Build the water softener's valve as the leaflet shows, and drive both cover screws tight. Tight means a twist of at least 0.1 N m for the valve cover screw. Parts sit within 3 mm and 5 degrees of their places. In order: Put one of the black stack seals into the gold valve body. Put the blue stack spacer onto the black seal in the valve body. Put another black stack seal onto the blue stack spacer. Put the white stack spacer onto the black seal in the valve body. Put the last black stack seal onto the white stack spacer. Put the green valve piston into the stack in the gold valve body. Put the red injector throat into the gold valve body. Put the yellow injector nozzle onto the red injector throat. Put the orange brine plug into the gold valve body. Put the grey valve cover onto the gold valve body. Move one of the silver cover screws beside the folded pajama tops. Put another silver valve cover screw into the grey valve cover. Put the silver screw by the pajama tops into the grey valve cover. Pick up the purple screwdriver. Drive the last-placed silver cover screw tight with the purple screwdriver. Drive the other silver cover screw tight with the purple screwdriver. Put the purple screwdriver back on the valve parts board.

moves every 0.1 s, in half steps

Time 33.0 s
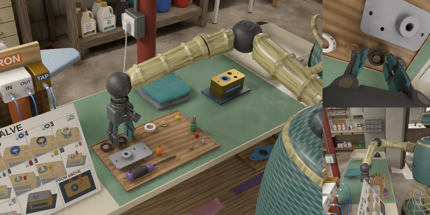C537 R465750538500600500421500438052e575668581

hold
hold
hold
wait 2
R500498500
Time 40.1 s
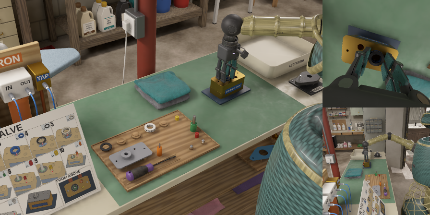C537 R569734624500600500421500439040e686670597

hold
hold
hold
R500496498
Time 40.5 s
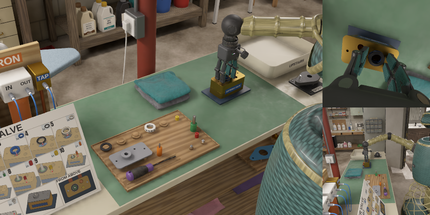C537 R569735624500600500421500439051e686671597

R500492498
R496480496500500500504
R491464491
R476450482
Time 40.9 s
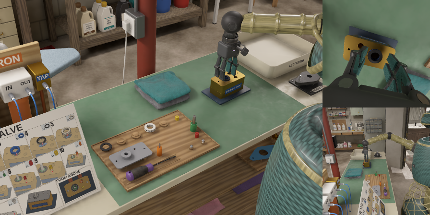C537 R568730623499600500421500439055e686669597

R459442466e469478505
R441450450e451476509
R424464434e435474512
R409480425e420472512
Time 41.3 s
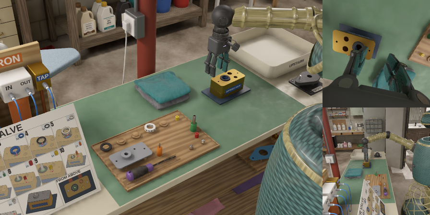C537 R557721614500600500421500439055e676664599

R402492416e412474512
R400496414e407476509
R402498414e403482507
R402500416
